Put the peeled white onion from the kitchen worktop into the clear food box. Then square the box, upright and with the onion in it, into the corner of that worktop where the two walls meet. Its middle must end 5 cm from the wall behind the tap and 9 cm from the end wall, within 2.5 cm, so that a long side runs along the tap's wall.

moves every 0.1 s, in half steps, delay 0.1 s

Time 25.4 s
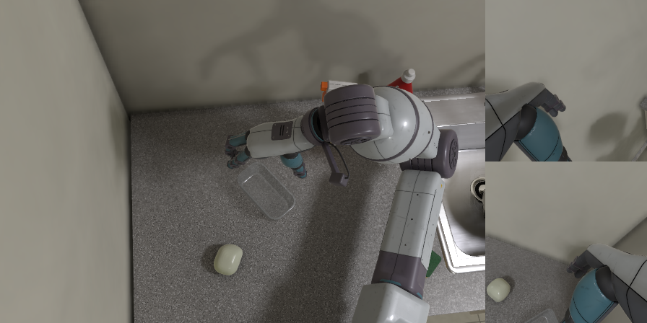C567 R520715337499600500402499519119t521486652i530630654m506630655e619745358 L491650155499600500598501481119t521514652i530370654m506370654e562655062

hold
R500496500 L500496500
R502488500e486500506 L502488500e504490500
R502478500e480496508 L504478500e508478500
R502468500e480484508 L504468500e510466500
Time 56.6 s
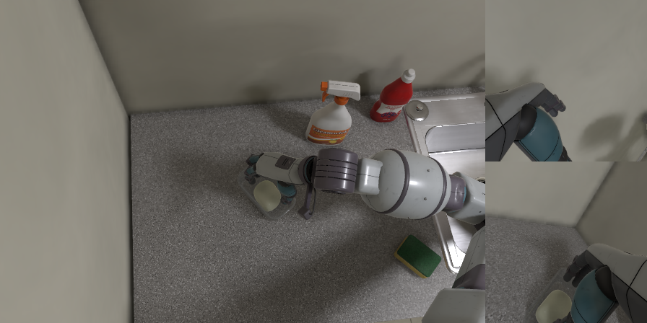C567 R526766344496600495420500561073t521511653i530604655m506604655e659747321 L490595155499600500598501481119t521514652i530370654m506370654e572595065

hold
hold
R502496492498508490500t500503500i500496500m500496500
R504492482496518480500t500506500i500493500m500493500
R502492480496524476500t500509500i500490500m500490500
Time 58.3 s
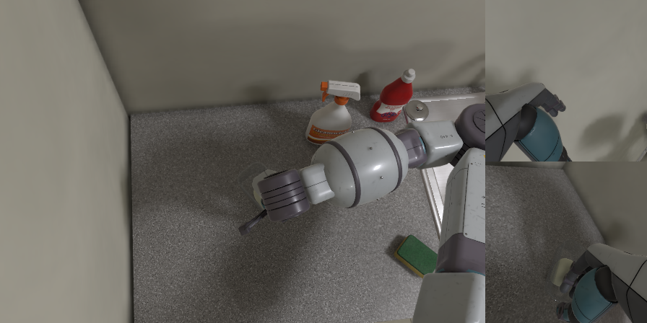C567 R532766329536591480464534587017t522539653i530576654m506577654e632713353 L490595155499600500598501481119t521514652i530370654m506370654e572596065

R500528498t499500500i499500500m500500499
R500528500i500501500m500501500
R500524500m500501501
R500514500
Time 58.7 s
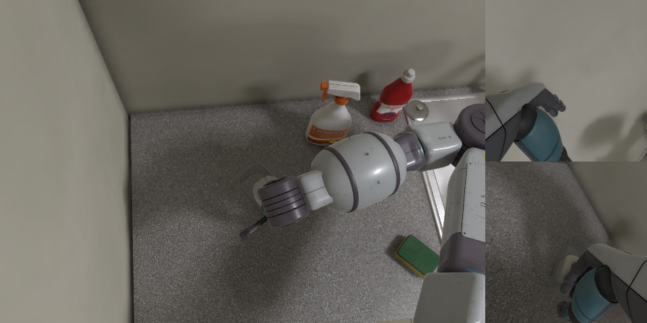C567 R532773328536591479464534587016t521540653i530576654m506577654e632714352 L490595155499600500598501481119t521514652i530370654m506370654e572595065

hold
Rm500501500
Ri500502501
Rt500502500i500503501
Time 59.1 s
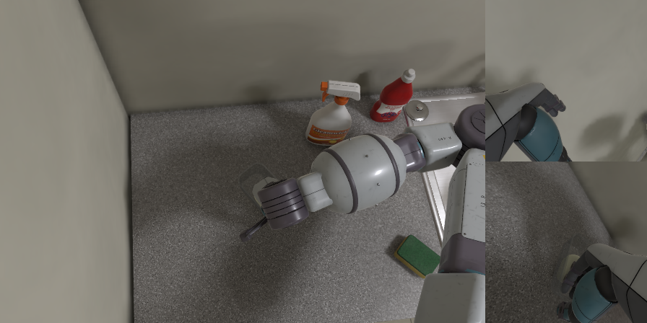C567 R532773328536591480464533587016t521539653i530576654m506576654e632714352 L491595155499600500598501481119t521514652i530370654m506370654e572595065

Rt500505500m500501500
Ri500502500
Rt500504500
Rt500502499i500499500m500499500
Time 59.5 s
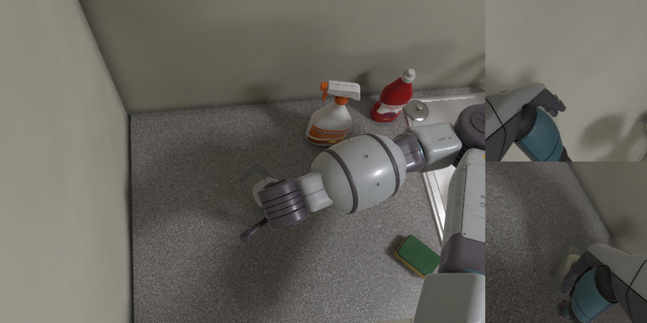C567 R532773328536591480464533587013t521543653i530576654m506576654e632714352 L491595155499600500598501481119t521514652i530370654m506370654e572595065

Rt501507498i500495499m500498500
Rt501513496i500491498m500496499
Rt502514495i500491497m500496498
Rt501515495m500496498
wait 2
R488502514498496500500m500495499
R472502530498490500500
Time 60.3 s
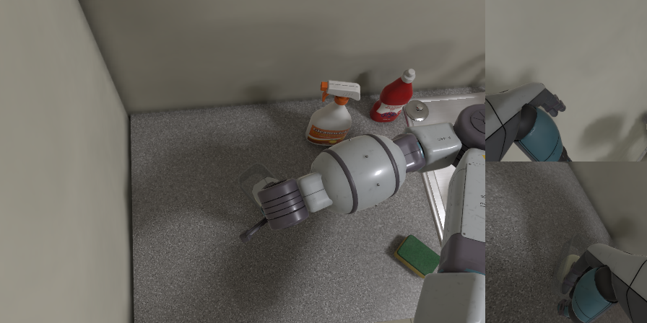C567 R532774328536591480464533587011t521543653i530574654m506575654e631713353 L491595155499600500598501481119t521514652i530370654m506370654e572595065

R452502548500484498500
R438502562500476498500
R428502570498470500500
R428502570498466502500
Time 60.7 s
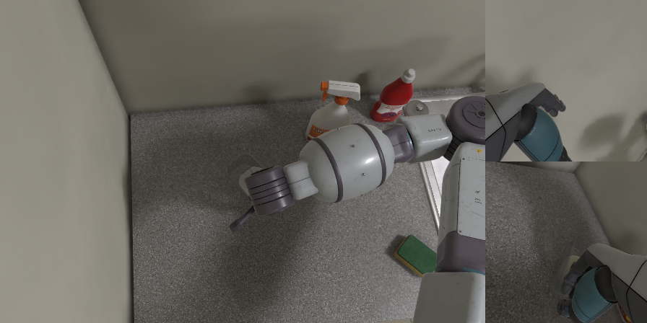C567 R523774337539591485454533583010t522543653i529574654m505574654e625709356 L491595155499600500598501481119t521514652i530370654m506370654e573595065

R430502570500464502500e460466516
R430502570500462502500e458462516
R430502568498460502500
R432502568498460500500
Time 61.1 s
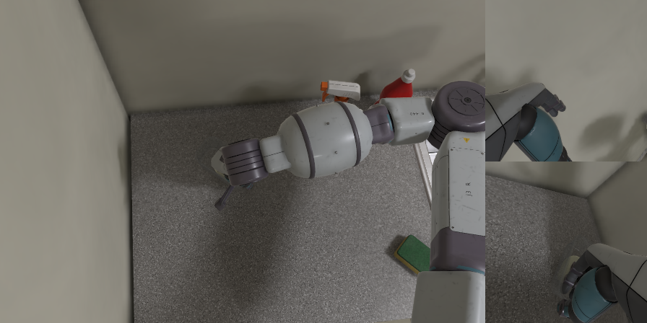C567 R506773355542591497432534565010t522543653i529574654m505573654e613700360 L491595155499600500598501481119t521514652i530370654m506370654e572595065

R432502570500462500500
R430502570500462502500
R430502570500464502500
R430502570500466502500
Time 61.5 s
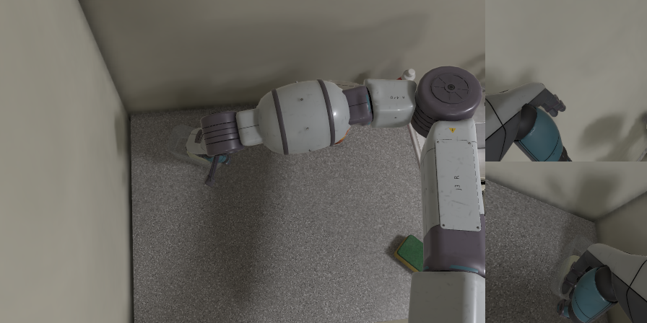C567 R493773368542591507418534546010t522543653i529574654m505573654e605693362 L491595155499600500598501481119t521514652i530370654m506370654e573595065

R432502570500470502500
R436502566500476500500e436462500
R448502554500484500500
R460502542
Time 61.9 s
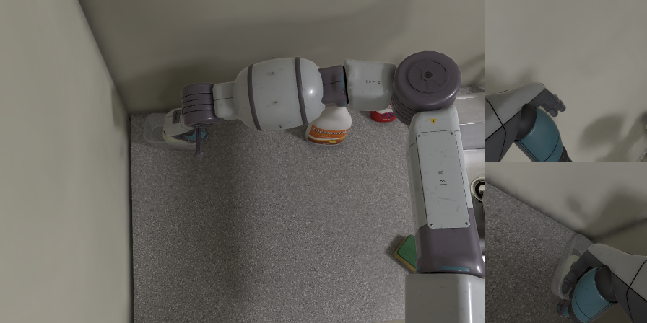C567 R477773385539591517409534525010t522543653i529574654m506573654e588682364 L491595155499600500598501481119t521514652i530370654m506370654e572596065

R470502532500498502500t499515495i500493498m501498499
R478502524
R488502514
hold
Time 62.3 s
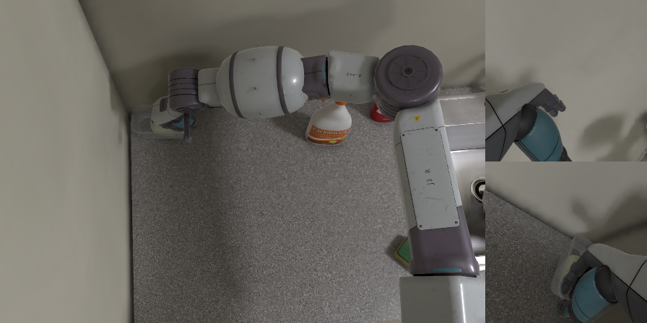C567 R471773391538591517409533523010t522543653i529574654m506574654e581679363 L491595155499600500598501481119t521514652i530370654m506370654e572595065

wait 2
Rt499507498i500496499m500498499
Rt501500500i500499500m500499500
Rt500499500i500501500m500501500
hold
Rt499500500i500501500m500502500
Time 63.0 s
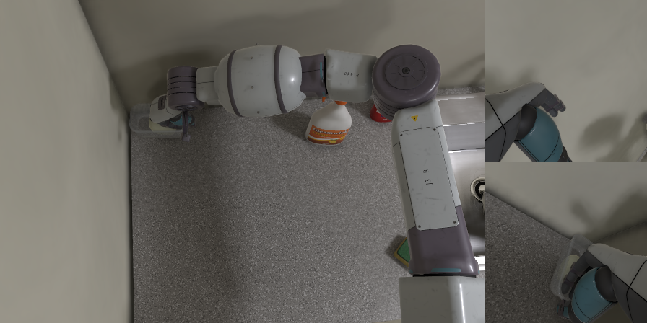C567 R470773391537591518409533523013t522541653i529575654m506574653e581679363 L491595155499600500598501481119t521514652i530370654m506370654e572595065

Rt500499500i500502500m500503500
Ri500503500m500504501
Rm500504501
R500498500
R500488500m500503501
R500470500
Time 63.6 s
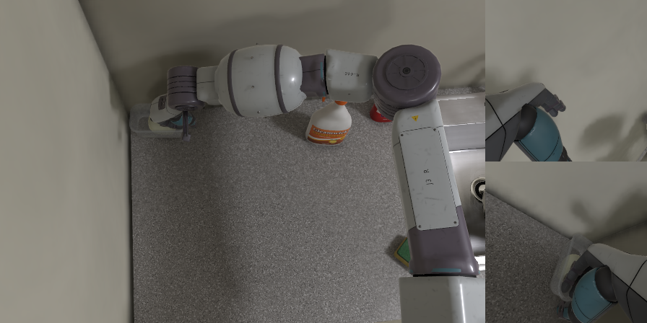C567 R470772391538591518409533523017t522540653i529577654m506577654e582679363 L491595155499600500598501481119t521514652i530370654m506370654e572595065

R500450500t500498500
R508434492m500499500
R516422478i500500501
R530428462
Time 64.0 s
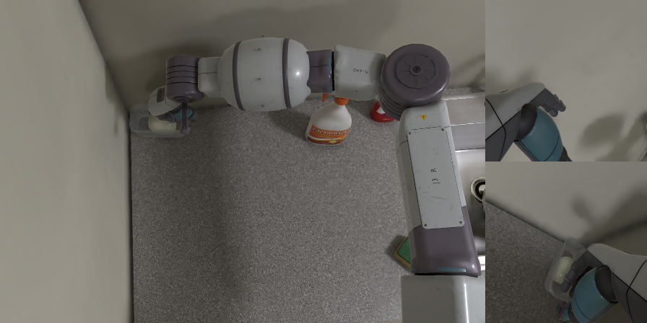C567 R472761390537591517409533523019t522539653i529578654m506578654e585679363 L490595155499600500598501481119t521514652i530370654m506370654e572595065

R546444446
R554460436m499501500
R556468434
R548474444
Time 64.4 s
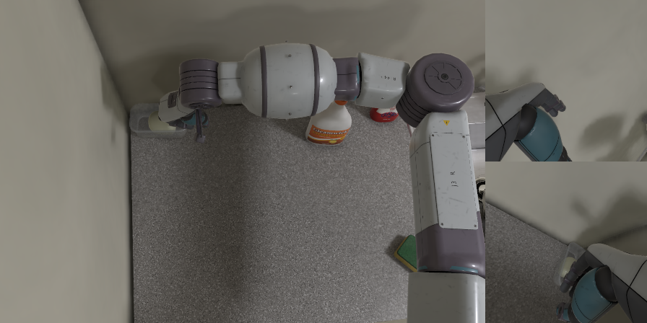C567 R483749377537591518408532523019t522538653i529578655m506578654e600689363 L491595155499600500598501481119t521514652i530370654m506370654e572595065

R536480456
R522488472
hold
R500500498
